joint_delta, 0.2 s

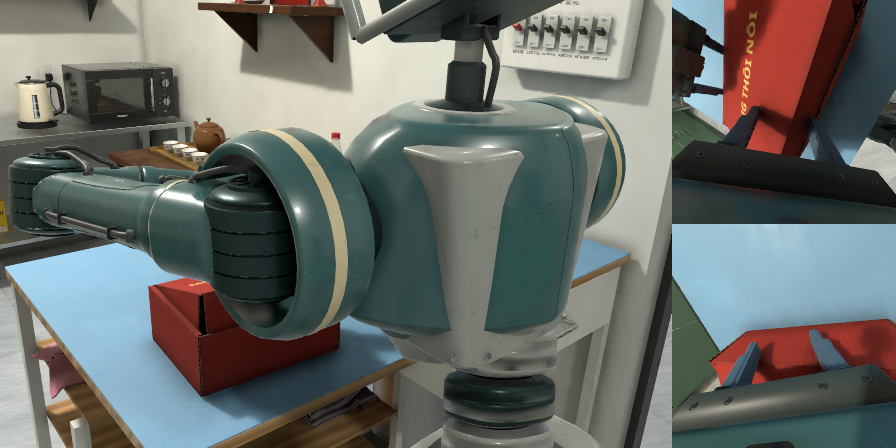R joints 73 10 -76 58 -98 77 -132, 572 -2 86, 1 30 -95, -6 -95 -30, 70. L joints 86 19 -98 125 53 -92 15, 385 16 145, 50 -2 -87, -87 4 -50, 66. Torso joints 404. Base. Camera -368 501 570, 72 -61 -33, -64 -77 3

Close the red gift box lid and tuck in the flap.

R500500500500501501499500 L498503514482543509475499
